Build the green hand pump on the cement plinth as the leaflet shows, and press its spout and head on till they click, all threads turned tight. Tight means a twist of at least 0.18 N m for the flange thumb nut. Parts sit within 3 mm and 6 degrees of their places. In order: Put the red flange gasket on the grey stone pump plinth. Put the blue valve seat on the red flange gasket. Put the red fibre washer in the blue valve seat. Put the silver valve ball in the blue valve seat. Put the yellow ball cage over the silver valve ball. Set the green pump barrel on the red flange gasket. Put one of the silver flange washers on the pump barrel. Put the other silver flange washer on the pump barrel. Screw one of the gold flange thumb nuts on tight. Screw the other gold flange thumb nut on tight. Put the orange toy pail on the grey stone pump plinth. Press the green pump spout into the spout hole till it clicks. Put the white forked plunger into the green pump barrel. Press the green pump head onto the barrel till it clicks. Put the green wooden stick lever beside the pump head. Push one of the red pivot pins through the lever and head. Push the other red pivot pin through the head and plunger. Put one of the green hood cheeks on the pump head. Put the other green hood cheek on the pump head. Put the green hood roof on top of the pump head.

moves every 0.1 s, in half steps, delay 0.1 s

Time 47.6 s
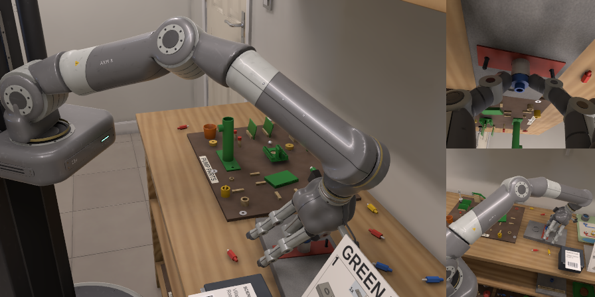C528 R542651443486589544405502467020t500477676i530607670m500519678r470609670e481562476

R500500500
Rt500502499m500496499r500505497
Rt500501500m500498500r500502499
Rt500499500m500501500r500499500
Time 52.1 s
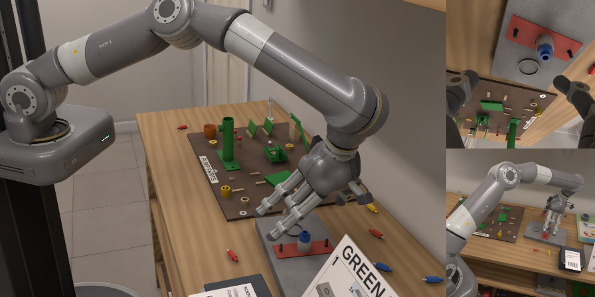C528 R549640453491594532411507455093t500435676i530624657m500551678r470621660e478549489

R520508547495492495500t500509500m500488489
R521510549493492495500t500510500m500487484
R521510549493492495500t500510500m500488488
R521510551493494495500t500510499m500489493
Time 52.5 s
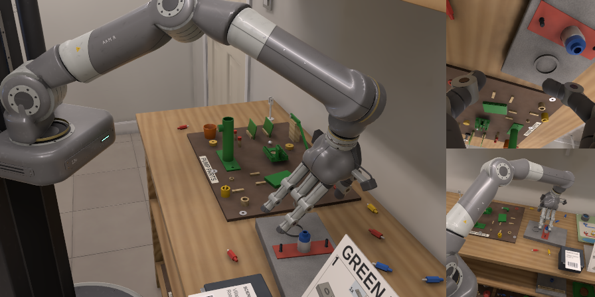C528 R553642464493596527414508449066t500444676i530624657m500534662r470621660e479548497

R523510548492494493500t500512493m500490498
R523510548492492493500t500512488m500494499e502500545
R521510551493492495500t500512484m500495499
R521512551493492495500t500512487m500497500
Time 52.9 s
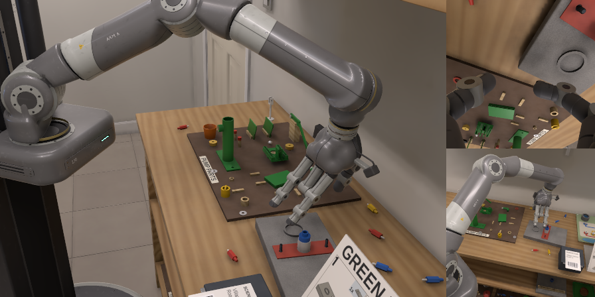C528 R558644475495598521417508444042t500460666i530624657m500525660r470621660e479548506

R521510549493492495500t500510492
R523510548493492495500t500508497
R523510550493492495500t500506500
R521512551493492495500t500505501
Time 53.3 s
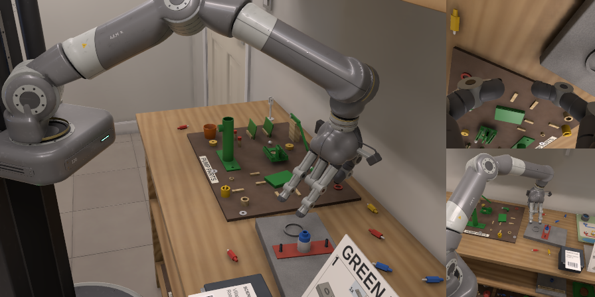C528 R563647485497599516421508439030t500470657i530624657m500523660r470621660e479549514

R521512549493494495500m500498499
R521510549493494495500t500506498i500498502m500492496r500501499
R521510549493492495500t500501499i500500499m500498499r500503497
R522510546493492495500t500505498i500498502m500493497r500501499
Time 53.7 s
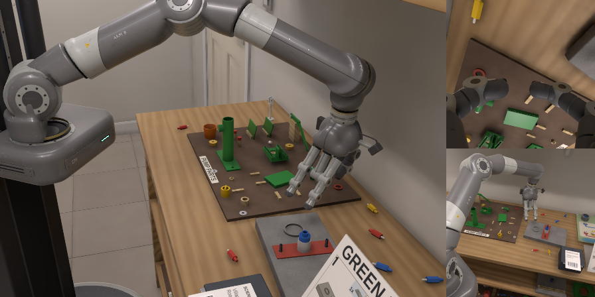C528 R568649496500599510425507434020t500475657i530623658m500518658r470621661e479551521

R520512543493492495500t500500501i500502498m500504502r500505496
R519512541493492497500i500504496
R517510539493492497500i500504497
R516512535493492495500i500504497r500502498
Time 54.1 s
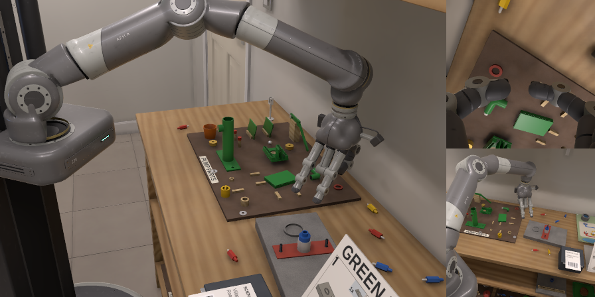C528 R572652506501600505429504429023t500475658i530622659m500521659r470624657e479555527

R513514530493492495500i500503497
R512512528491492496500i500501499
R511514524491494498500
R509516521493494497500i500502498
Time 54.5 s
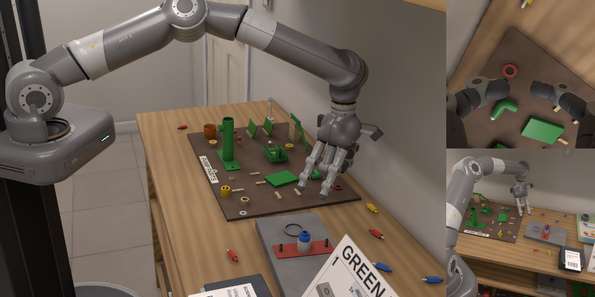C528 R575655512504600499434502425024t500475658i530623658m500522660r470625657e479558532

R507516515495494497500
R506514511495494497500
R504514509
R503514505
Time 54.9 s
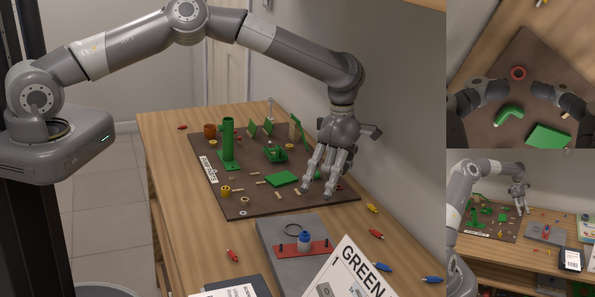C528 R576658514506600495437500423024t500475658i530623658m500522660r470625657e479560534

R502510502
R500504498
hold
hold
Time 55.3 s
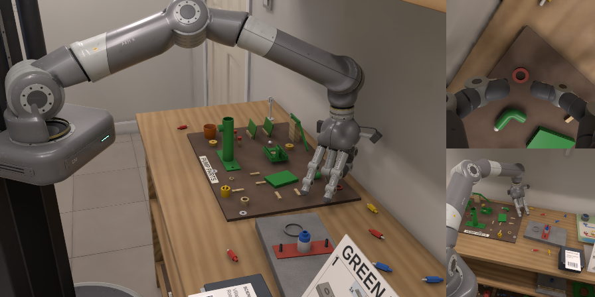C528 R576660515506600496437500423024t500475658i530623658m500522660r470625657e479561534

hold
R502516500
R502530498500500502500
R501532496
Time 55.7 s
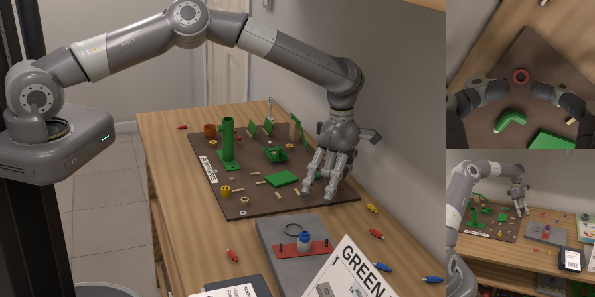C528 R576663515505600496437500423024t500475658i530623658m500522660r470625657e480563533

R502522498t500505500i500501498m500496500
R500510500
Rt500505500m500496500
Rt500504500m500496500
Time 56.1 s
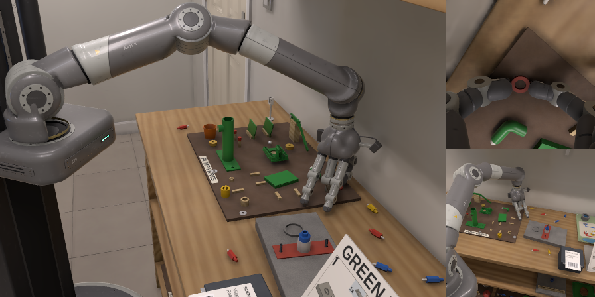C528 R577666514505600496437500423016t500479658i530620661m500519660r470625657e481565533

Rt500498500m500500501
Rt500500499i500504496m500497499r500498502
R500500500t500501498i500500499m500495497r500493506
R500492500t500503499i500497503m500495498
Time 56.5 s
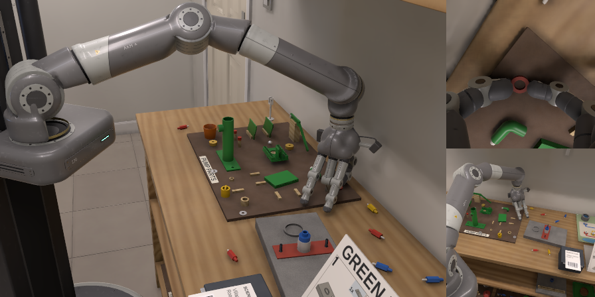C528 R576666514505600496437500423016t500478658i530618663m500517660r470623658e481565533

R500486500t500503499i500496503r500493506
R500482500i500497502r500492506
R500482500i500497502m500495498r500492506
R500486500t500503499i500495503r500492505
